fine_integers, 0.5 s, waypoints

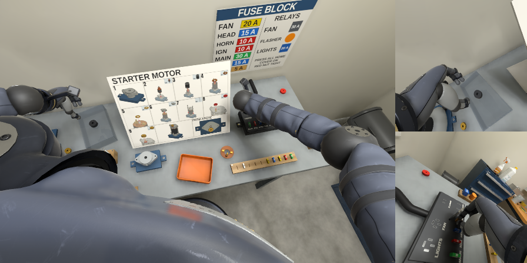R 580 -92 46, 10 -15 -98, 42 -89 18, 0, tips 14 43 122, 17 55 126, 7 45 62, -10 43 56, -22 42 51. L 276 573 161, 0 0 -100, -75 -66 0, 44, tips 15 -17 124, 23 -77 125, 6 -76 125, -10 -40 66, -21 -39 60. Base. Head 23 63. Camera 105 25 710, 42 18 -89, 39 -92 0
58002,-9248,4623,28950,6524,915,0,1382,4273,12188,1666,5478,12559,673,4469,6241,-999,4301,5553,-2182,4187,5088,27617,57330,16060,-28618,12911,-58,4409,1473,-1721,12404,2348,-7655,12518,584,-7605,12489,-978,-4038,6615,-2127,-3916,5978,0,0,0,3982,10994

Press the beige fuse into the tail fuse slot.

57713,-9063,3480,28643,6431,861,15,1937,7240,10552,2360,1879,10334,672,4472,6232,-1013,4332,5536,-2143,4186,5084,27810,57315,16025,-28624,12913,-25,4426,1452,-1703,12402,2345,-7660,12516,581,-7526,12537,-982,-4042,6655,-2068,-3873,5985,12,0,2,3970,10985
